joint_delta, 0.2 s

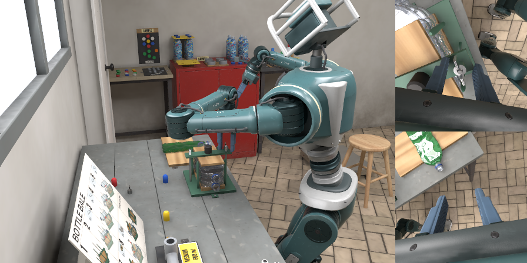R joints 42 79 -24 121 -96 83 16, 437 -343 248, 45 16 -88, 35 -94 1, 44. L joints 84 23 -87 119 -95 94 10, 328 31 142, 0 1 -100, -100 -6 0, 38. Torso joints 440. Base. Camera -228 1258 728, 45 -82 -36, -88 -48 -2

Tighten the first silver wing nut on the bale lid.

R499501500500500499500500 L506491506497508505506500 B500500500
